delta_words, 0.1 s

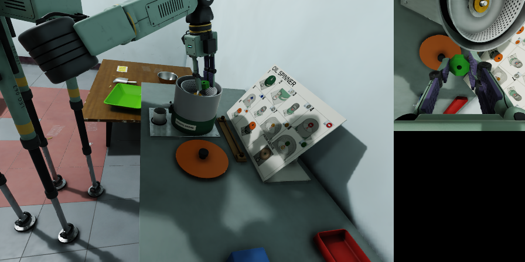R 71 270 629, 25 97 -4, 76 -17 63, 32. Base. Camera 505, 10 59 80, 98 -17 0

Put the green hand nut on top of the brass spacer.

R up 5 away 48 ccw 7 tipleft 6 close 9 B500500500
